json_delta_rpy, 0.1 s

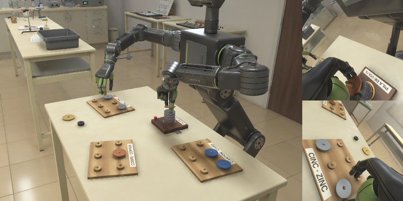R 446 -278 58, 3 1 -100, 77 63 3, 55, tips 15 11 124, 24 81 125, 6 82 125, -10 40 66, -22 39 60. L 302 115 89, -1 -3 -100, 35 94 -3, 37, tips 15 -22 124, 23 -73 125, 6 -73 125, -10 -41 60, -22 -40 55. Base. Camera 907 1089 605, -43 -81 -39, -89 46 0

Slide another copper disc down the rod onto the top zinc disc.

{"left": {"position": {"x": 0.2, "y": 0.0, "z": -1.9}, "grip": 0.42, "thumb": {"thumb_x": 0.2, "thumb_y": 2.7, "thumb_z": -0.2}, "index": {"index_x": 0.1, "index_y": -1.8, "index_z": 0.1}, "middle": {"middle_x": 0.0, "middle_y": -1.3, "middle_z": -0.1}}}
